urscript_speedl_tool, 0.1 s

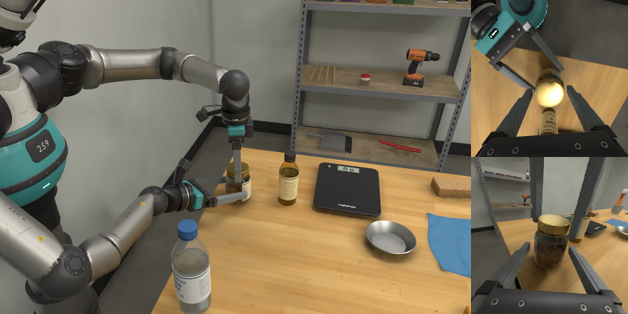R -15 615 844, 78 25 57, 59 -3 -80, 80. L 0 563 854, 2 100 -1, -1 1 100, 71. Camera 659, 0 53 85, 100 1 0

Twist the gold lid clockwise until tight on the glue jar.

speedl(in_tool([-0.002, 0.002, -0.156, 0.00, 0.00, 0.00]), a=5) # right
rq_move(0) # right
speedl(in_tool([0.001, 0.001, 0.000, 0.05, -0.08, -1.67]), a=5) # left
rq_move(28) # left
